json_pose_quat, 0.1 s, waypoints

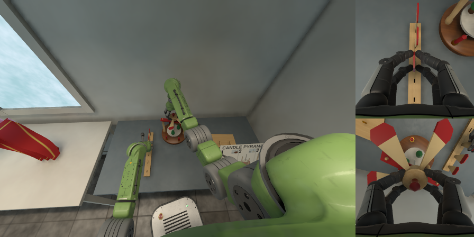R 625 -162 231, 2 0 -100, -6 100 0, 34, tips 18 -26 145, 18 25 145, -18 25 146, -18 -24 145. L 547 61 83, 56 -14 -82, -26 -97 -1, 2, tips 19 8 147, 18 -10 147, -18 -10 147, -18 10 147. Base. Camera 106 -24 862, 60 -20 -78, -31 -95 0
{"right": {"position": [0.625, -0.162, 0.231], "rotation": [0.010, -0.032, 0.999, 0.002], "gripper": 0.034, "thumb": [0.018, -0.026, 0.145], "index": [0.018, 0.025, 0.145], "middle": [-0.018, 0.025, 0.146], "ring": [-0.018, -0.024, 0.145]}, "left": {"position": [0.547, 0.061, 0.083], "rotation": [0.037, 0.945, -0.125, 0.299], "gripper": 0.002, "thumb": [0.019, 0.008, 0.147], "index": [0.018, -0.010, 0.147], "middle": [-0.018, -0.010, 0.147], "ring": [-0.018, 0.010, 0.147]}, "base": [0.000, 0.000, 0.000]}

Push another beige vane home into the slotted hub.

{"right": {"position": [0.625, -0.162, 0.232], "gripper": 0.020, "thumb": [0.017, -0.001, 0.136], "index": [0.021, -0.009, 0.129], "middle": [-0.015, -0.010, 0.131], "ring": [-0.015, 0.011, 0.128]}, "left": {"position": [0.548, 0.060, 0.083], "gripper": 0.000, "thumb": [0.019, 0.004, 0.147], "index": [0.018, -0.005, 0.147], "middle": [-0.018, -0.006, 0.147], "ring": [-0.018, 0.006, 0.147]}}
